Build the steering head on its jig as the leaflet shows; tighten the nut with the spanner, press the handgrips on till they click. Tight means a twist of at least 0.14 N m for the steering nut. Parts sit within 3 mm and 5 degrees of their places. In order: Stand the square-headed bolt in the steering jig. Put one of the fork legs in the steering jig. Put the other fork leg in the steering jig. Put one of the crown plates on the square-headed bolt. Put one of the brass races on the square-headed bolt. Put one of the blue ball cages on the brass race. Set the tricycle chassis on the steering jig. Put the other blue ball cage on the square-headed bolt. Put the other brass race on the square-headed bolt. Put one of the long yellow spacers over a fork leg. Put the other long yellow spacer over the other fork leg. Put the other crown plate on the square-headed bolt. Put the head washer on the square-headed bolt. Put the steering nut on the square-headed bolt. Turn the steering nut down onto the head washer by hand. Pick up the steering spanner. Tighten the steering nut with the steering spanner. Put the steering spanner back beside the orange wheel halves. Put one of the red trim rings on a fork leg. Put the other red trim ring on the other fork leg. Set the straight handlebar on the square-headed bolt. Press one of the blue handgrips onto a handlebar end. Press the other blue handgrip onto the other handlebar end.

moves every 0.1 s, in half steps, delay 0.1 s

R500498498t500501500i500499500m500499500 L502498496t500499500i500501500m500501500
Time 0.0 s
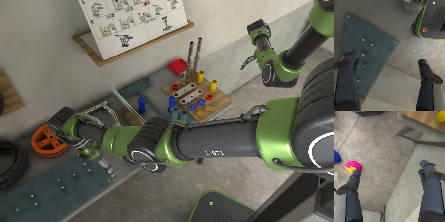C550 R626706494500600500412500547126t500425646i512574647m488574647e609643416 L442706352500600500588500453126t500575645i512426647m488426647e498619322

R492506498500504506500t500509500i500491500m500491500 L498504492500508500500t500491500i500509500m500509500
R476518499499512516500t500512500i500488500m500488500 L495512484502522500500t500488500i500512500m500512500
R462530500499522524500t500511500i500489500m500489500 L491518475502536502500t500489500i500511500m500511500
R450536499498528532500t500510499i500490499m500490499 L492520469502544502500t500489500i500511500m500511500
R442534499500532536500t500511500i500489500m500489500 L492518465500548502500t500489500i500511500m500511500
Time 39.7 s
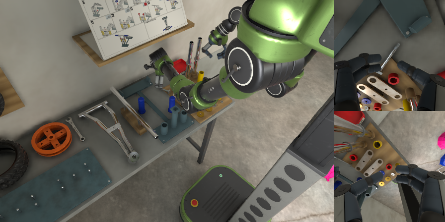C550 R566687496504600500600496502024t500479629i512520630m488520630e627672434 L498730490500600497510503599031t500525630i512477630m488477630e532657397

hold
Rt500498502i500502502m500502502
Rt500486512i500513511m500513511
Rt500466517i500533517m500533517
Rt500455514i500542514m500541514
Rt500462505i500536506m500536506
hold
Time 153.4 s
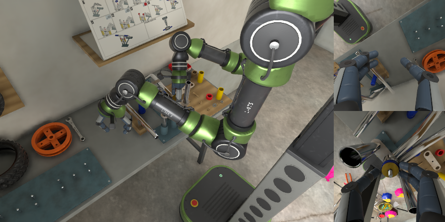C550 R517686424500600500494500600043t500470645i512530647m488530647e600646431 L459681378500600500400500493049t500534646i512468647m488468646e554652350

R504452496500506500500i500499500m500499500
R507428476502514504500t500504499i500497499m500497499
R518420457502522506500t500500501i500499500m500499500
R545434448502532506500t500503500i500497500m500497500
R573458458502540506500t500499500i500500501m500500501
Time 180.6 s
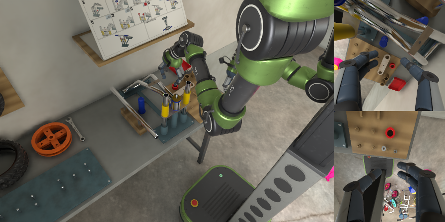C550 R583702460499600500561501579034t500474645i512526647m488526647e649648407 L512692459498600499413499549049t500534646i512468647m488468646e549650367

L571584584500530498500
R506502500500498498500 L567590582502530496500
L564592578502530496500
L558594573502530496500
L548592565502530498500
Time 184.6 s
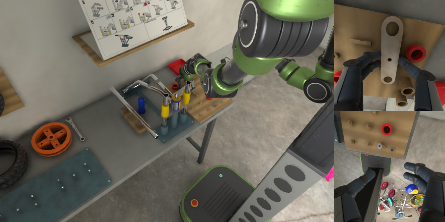C550 R585704461500600500559500581056t500463636i512537639m488536637e648648407 L532735486500600500432500573035t500527646i512475647m488475647e550639397

Rt500511496i500490495m500490496 L500500496t500485496i500509498m500507498
Rt500509499i500491499m500491499 L500488496t500485495i500511497m500509497
Ri500494499m500494499 L500476496i500512497m500510497
Rt500504500i500494500m500495500 L500466498t500489497i500510498m500509498
Rt500503499i500498499m500498499 L500464498t500492498i500509498m500508498
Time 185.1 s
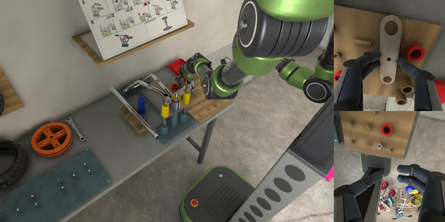C550 R585704461500600500559500581028t500477630i512523631m488522631e648648407 L532734486500600500432500573032t500524645i512475647m488474646e550640396

Rt500501500i500498500m500498500 L502472498t500491498m500509498
Ri500499500 Lt500490497i500511497m500510497
Ri500499500 Lt500488496i500512497m500511497
Lt500487496
hold
hold
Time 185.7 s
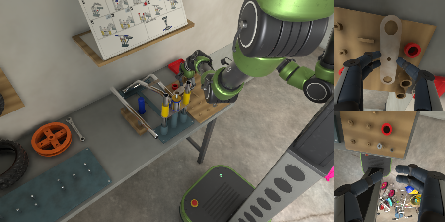C550 R585704461500600500559500581025t500478630i512520631m488520631e648648407 L532730486500600500432500573032t500524645i512475647m488475646e550641393

hold
hold
L498498498
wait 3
L493478486
L488456471498502500500
L481426453496502502500
R500498496 L475402440494504502500
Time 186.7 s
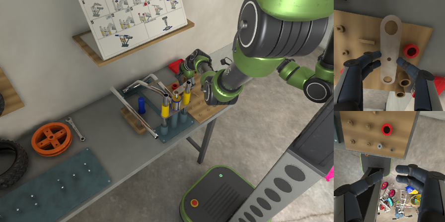C550 R585704461500600500559500581025t500478630i512520631m488520631e648648407 L531727485500600500432500573032t500524645i512475647m488475646e550643390

L472386434
L472380432496504500500
L474378432
L476376433498502498500
L476376431
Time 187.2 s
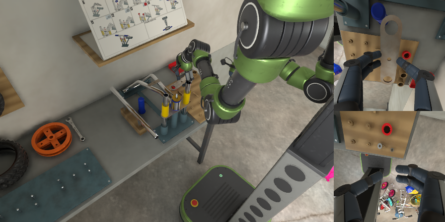C550 R585704461500600500559500581025t500478630i512520631m488520631e648648407 L526706472499600497434501575032t500524645i512475647m488475646e550648375

L476378429498502498500
L476382423498502498500
L477386417500502498500
L479394407500502498500
L482402397500504498500
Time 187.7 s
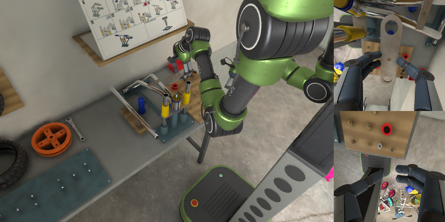C550 R585704461500600500559500581025t500478630i512520631m488520631e648648407 L521681458500600498435502576031t500524645i512476647m488475646e550650365

L484418387500504500500
L485436379500506502500
L489464377498506502500
L492488387498506502500
L497512418498504502500
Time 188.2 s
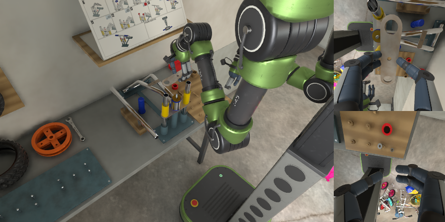C550 R585704461500600500559500581025t500478630i512520631m488520631e648648407 L517666436500600499437501578031t500524645i512476647m488475646e553652351

L499524452
L501522478
hold
hold
hold
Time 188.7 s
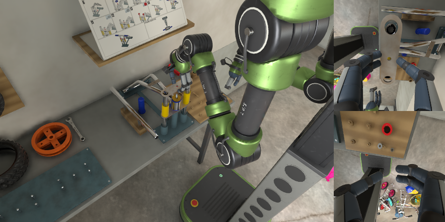C550 R585704461500600500559500581025t500478630i512520631m488520631e648648407 L517669425499600498439501579031t500524645i512476647m488475646e557651341

L502500498
hold
hold
hold
L502500498
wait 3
L504502500500502502500
L506506500
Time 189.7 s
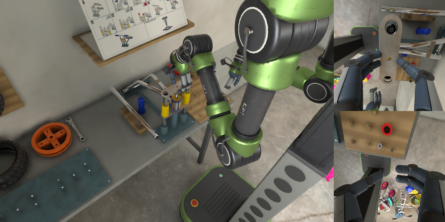C550 R585704461500600500559500581025t500478630i512520631m488520631e648648407 L517669425499600498439501579031t500524645i512476647m488475646e557651340

hold
L504504498500502500500
L502504498
L500508498
L500510498
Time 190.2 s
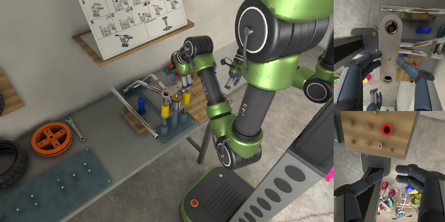C550 R585704461500600500559500581025t500478630i512520631m488520631e648648407 L517671425499600497440501580031t500524645i512476647m488475646e557651340

L500510498t500488497m500511497
L502508498
hold
hold
hold
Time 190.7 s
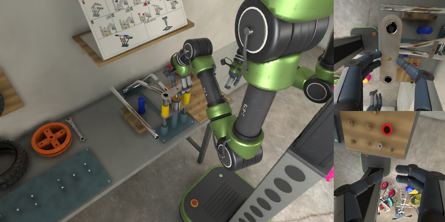C550 R585704461500600500559500581025t500478630i512520631m488520631e648648407 L517673425499600498440501580031t500524645i512476647m488475646e558651339

hold
L500514500
L500528500
L500538498
L502534498
L502530498
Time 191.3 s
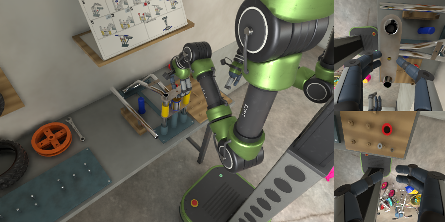C550 R585704461500600500559500581025t500478630i512520631m488520631e648648407 L517677425499600497440501580031t500524645i512476647m488475646e558651338

L502524498
L502522498
L502524498
L500522498
L500522498t500491498i500508498m500508498
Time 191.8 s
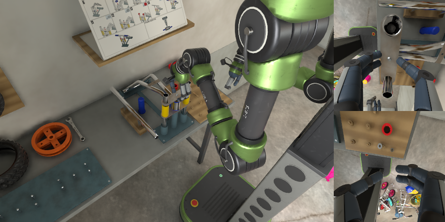C550 R585704461500600500559500581025t500478630i512520631m488520631e648648407 L517683425499600497440501580031t500524645i512476647m488475646e559650335

Lt500497499i500503499m500503499
L502508498t500501500i500499500m500499500
Lt500502500i500498500m500498500
Lt500503500i500497500m500497500
Lt500504500i500496500m500496500
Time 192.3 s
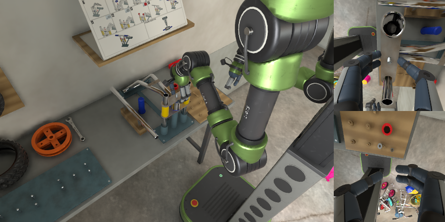C550 R585704461500600500559500581025t500478630i512520631m488520631e648648407 L517685425499600498440501580035t500526646i512474647m488474646e559650335

Lt500505500i500495500m500496500
Li500497500
Lm500499500
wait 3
R502494498 L500494500
R502480498e500482500 L500482500e500482500
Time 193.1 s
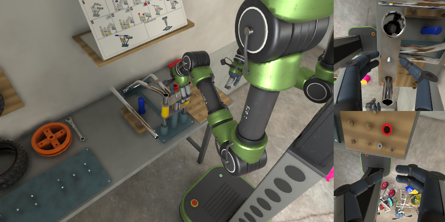C550 R585704461500600500559500581025t500478630i512520631m488520631e648648407 L517685425499600498440501580045t500532646i512470647m488470646e559650335

R500464498e500464500 L500464500e500464500
R500452500e500448500 L500450498e500448500
R500452498e500446500 L502450498e500446498
R502462498e500458500 L502462498e500458498
hold
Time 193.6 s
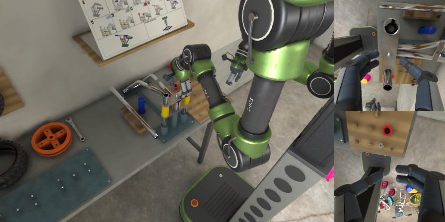C550 R585696461500600500559500581025t500478630i512520631m488520631e648641407 L517677425499600498440501580045t500532646i512470647m488470646e559643335

hold
hold
hold
R494512500500488498500 L487482487500492500500t500492500i500508500m500507500
R486530499500476494500 L471466476500482500500t500487500i500513500m500512500
R478546499501464490500 L450454457500468500500t500488500m500512500
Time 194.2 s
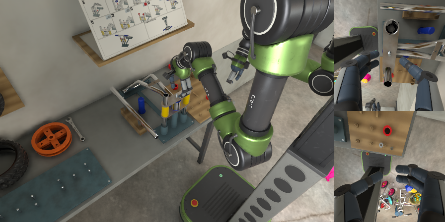C550 R585695461501600500558500582025t500478630i512520631m488520631e648639407 L517675425499600498439501579042t500530646i512471647m488471646e559640335

R474556497501458488500 L433450444500458500500t500497499i500503499m500502500
R472564496501456488500 L424454430500452500500t500492498i500506498m500506499
R472568494501456488500 L419462419500450500500t500497499i500502499m500501499
R472570494501456488500 L417476409500450502500t500493498i500506499m500505499
R472570494501454488500 L416488401500450502500t500491497i500508498m500507498
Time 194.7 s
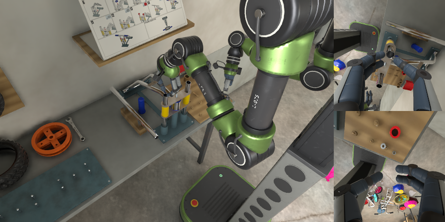C550 R580707461508600502533496594025t500478630i512520631m488520631e643641417 L504667414500600498420501560017t500517645i512483646m488482646e562641337

R472568494501454488500 L416498395500450502500t500500501i500499500m500500501
R474566493503454488500 L414506393500450502500t500505502i500497501m500499501
R476562493503456488500 L416510393500450502500
R476558493503456488500 L418512395500450502500
R478552495501456486500 L422508397500450502500i500499501
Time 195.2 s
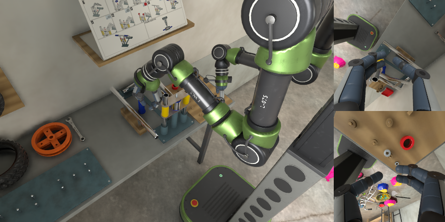C550 R575721460516598507501493600025t500478630i512520631m488520631e634642426 L486666394501600499404501528016t500517645i512484646m488484646e567640340

R480546495501456486500 L427502406500452502500
R484540495499454486500 L440498422500458502500
R486532495499454486500 L455496441500468502500
R490524497499456486500 L474496462500480500500
R494516498499456486500
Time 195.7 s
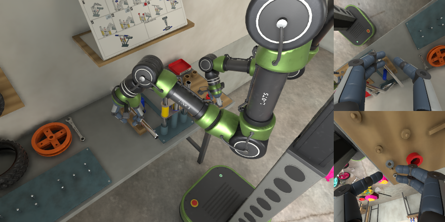C550 R571730459523596513469495595025t500478630i512520631m488520631e623641432 L472667376500600500400500498017t500518645i512483647m488484646e564641346

R498506498499460488500
R500498498497464488500
R502496498498476492500
hold
R502498500500494498500
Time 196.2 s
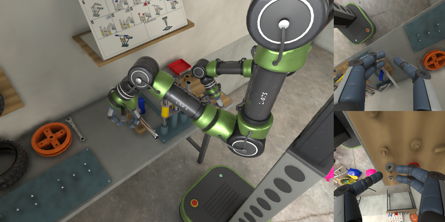C550 R570732459527595518444500583025t500478630i512520631m488520631e616640434 L470666374501600500400501493017t500518645i512483647m488484646e563641346

hold
hold
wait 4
R504500500
hold
hold
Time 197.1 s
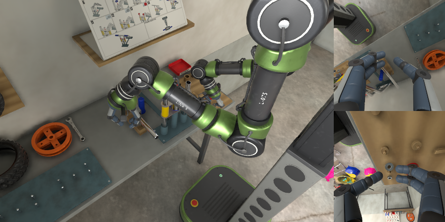C550 R570732459527594519442500582025t500478630i512520631m488520631e616640434 L470666374501600500400501493017t500518645i512483647m488484646e563641346

hold
R506512502
R510524503
R510530505
R510528505
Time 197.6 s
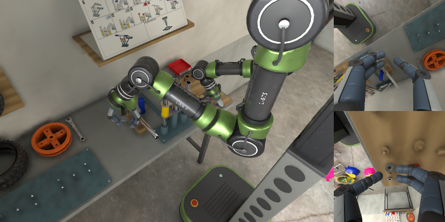C550 R571734459527594519442500582025t500478630i512520631m488520631e616640434 L470666374501600500400501493017t500518645i512483647m488484646e563641346

R508522504
R508518502
R504512502
hold
R502502500
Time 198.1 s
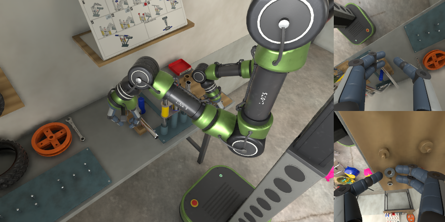C550 R572739460527594519442500582024t500478630i512520630m488520631e614640435 L470666374501600500400501493017t500518645i512483647m488484646e563641346

Rt500504500i500496500m500496500
Rt500505500m500495500
Rt500505500i500496501m500495500
Rt500505500i500496501m500495500
Rt500505500i500496501m500495500
Rt500505500i500495501m500495500
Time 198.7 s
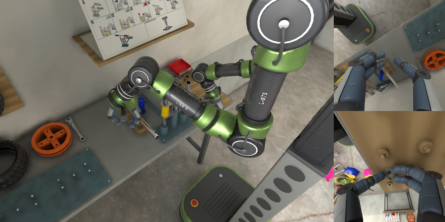C550 R572739460527594519442500582014t500484630i512516630m488515631e614640435 L470666374501600500400501493017t500518645i512483647m488484646e563641346

Rt500505500i500495500m500495500
Rt500505500i500501500m500498500
Rt500502499i500499499m500499499
Rt500503497i500497498m500498498
Rt500503497i500496498
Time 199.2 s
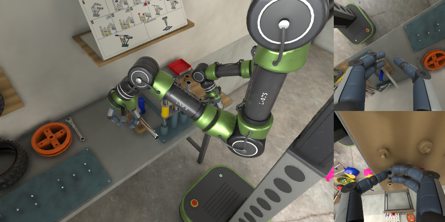C550 R572738460527594519442500582007t500488630i512514631m488511631e614640435 L470666374501600500400501493017t500518645i512483647m488484646e563641346

Rm500497499
Ri500496499
Rt500504498
hold
hold
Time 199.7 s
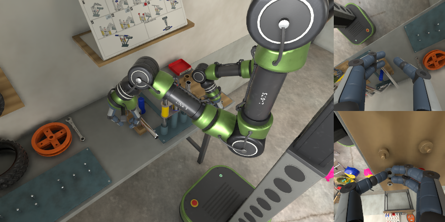C550 R572739460527594519442500582007t500488629i512513630m488510630e614640435 L470666374501600500400501493017t500518645i512483647m488484646e563641346

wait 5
R502496498
R500492498
R498486498
R498482498
R498478498
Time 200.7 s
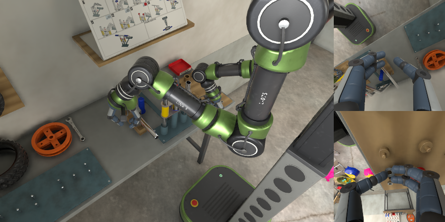C550 R572738460527594519442500582006t500488629i512513631m488509630e614640435 L470666374501600500400501493017t500518645i512483647m488484646e563641346

R500478498
R502482498
hold
hold
R502498500
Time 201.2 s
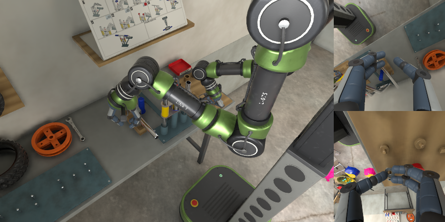C550 R572734460527594519442500582006t500488629i512513631m488509630e616640434 L470666374501600500400501493017t500518645i512483647m488484646e563641346

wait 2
Rm500499500
R500498496500502502500
R499494478502508506500
R497486454503514512500
R488472423505522518500
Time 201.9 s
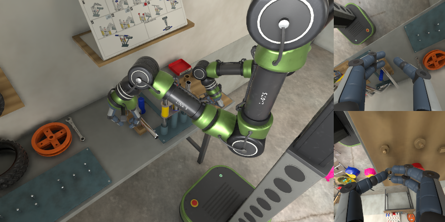C550 R571734459527595519443500582006t500488629i512513631m488510630e617640433 L470666374501600500400501493017t500518645i512483647m488484646e563641346

R480458401505528524500
R468442390504532526500
R458432389503532524500
R450424395501528522500
R443420403499526518500
